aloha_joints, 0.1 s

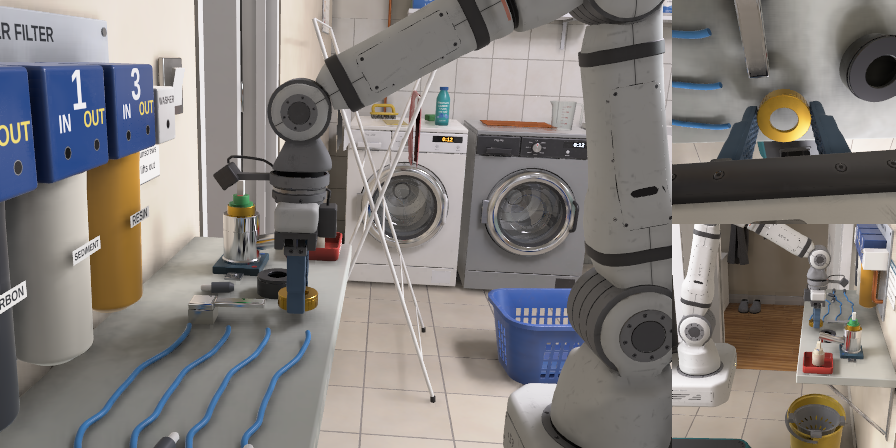R joints -1 5 116 0 60 2, 468 7 30, 0 0 -100, -1 -100 0, 48. Torso joints 302. Camera 424 739 311, 0 -97 -25, -100 -1 3
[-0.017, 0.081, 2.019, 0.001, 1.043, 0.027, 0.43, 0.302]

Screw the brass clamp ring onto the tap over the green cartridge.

[0.016, 0.067, 1.940, 0.001, 1.135, -0.162, 0.35, 0.302]
